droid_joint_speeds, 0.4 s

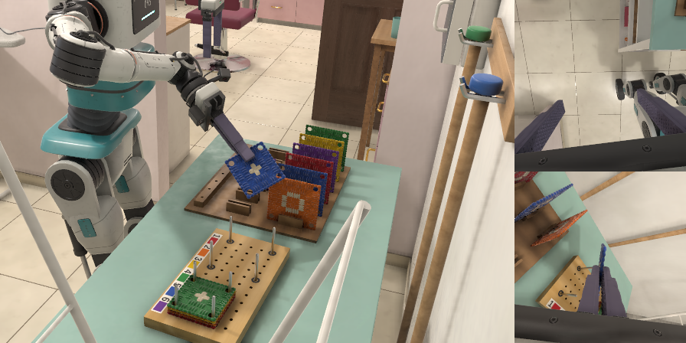R joints 103 65 -120 136 26 -90 46, 491 -357 206, 72 -42 -55, 21 -63 75, 5. L joints 97 98 -79 143 104 -101 47, 241 350 222, 0 0 -100, 0 -100 0, 128. Torso joints 392. Base. Camera 668 -1453 775, -12 87 -48, 98 17 6

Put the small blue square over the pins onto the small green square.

[-0.26, 1.00, -0.39, -0.11, -1.44, 0.93, -0.41, 1.00, 0.00, 0.00, 0.00, 0.00, 0.00, 0.00, 0.00, 0.00, 0.000, 0.000, 0.000, 0.000]
